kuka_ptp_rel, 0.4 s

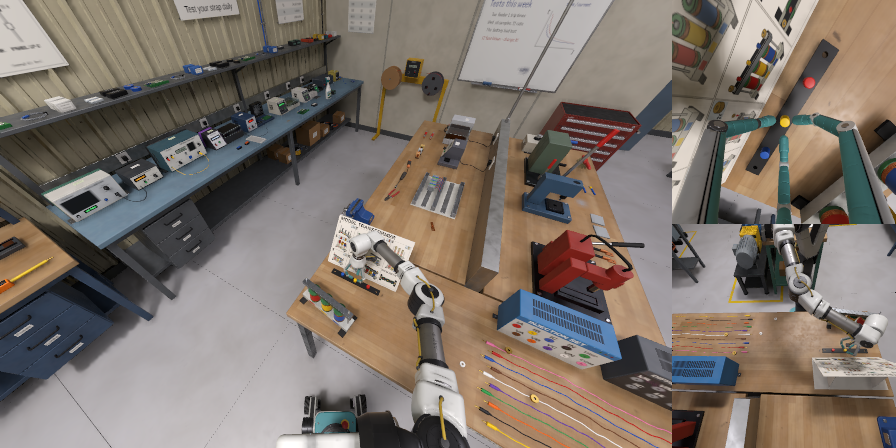R joints 75 21 -83 48 -102 81 57, 678 -123 50, 0 0 -100, -86 50 0, 30, tips 0 -21 200, 18 11 200, -18 10 199. Torso joints 491. Base. Camera 59 -8 1137, 68 -1 -73, -2 -100 0

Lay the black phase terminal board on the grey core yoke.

PTP_REL {A1 -1.40, A2 -0.87, A3 -0.23, A4 -1.90, A5 -0.38, A6 -1.71, A7 -0.86}
